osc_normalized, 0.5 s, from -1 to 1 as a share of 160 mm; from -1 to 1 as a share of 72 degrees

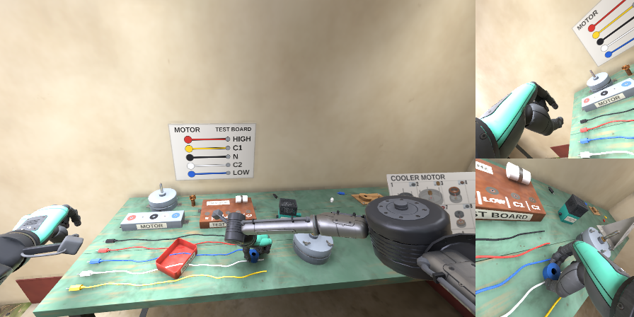R 558 -107 841, 0 0 -100, 64 -77 0, 29, tips 15 23 124, 24 67 125, 6 68 125, -10 41 61, -21 40 55. L 516 378 1030, 55 14 -82, -79 -21 -57, 9, tips 15 -29 125, 15 -63 125, 6 -44 74, -10 -40 66, -21 -39 60. Base. Camera 136 -9 1368, 93 -9 -37, -9 -100 1

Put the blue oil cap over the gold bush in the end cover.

[0.001, 0.001, 0.038, 0.000, 0.000, 0.000, 0.70, -0.005, -0.032, 0.011, 0.001, 0.014, 0.004, 0.001, 0.015, 0.006, 0.001, 0.003, -0.019, -0.005, 0.006, -0.021, 0.000, 0.000, 0.000, 0.000, 0.000, 0.000, 0.80, 0.000, 0.000, 0.000, 0.000, 0.000, 0.000, 0.000, 0.000, 0.000, 0.000, 0.000, 0.000, 0.000, 0.000, 0.000, 0.000, 0.000, 0.000]
